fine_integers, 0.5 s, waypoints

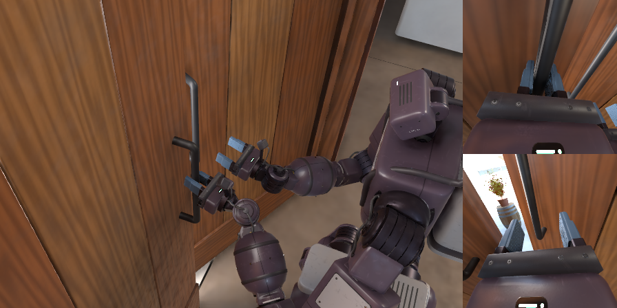R 563 -43 1005, 98 -12 18, -13 -99 2, 64. L 577 166 1110, 98 -15 16, -15 -99 0, 22. Camera 202 882 2219, 22 -59 -78, -92 -39 3
56280,-4284,100515,19408,-1017,23291,6400,57737,16558,110990,19535,-1480,23053,2189

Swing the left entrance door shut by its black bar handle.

56304,-4220,100493,19414,-1012,23275,6400,54829,17271,111091,19344,-1794,22856,0
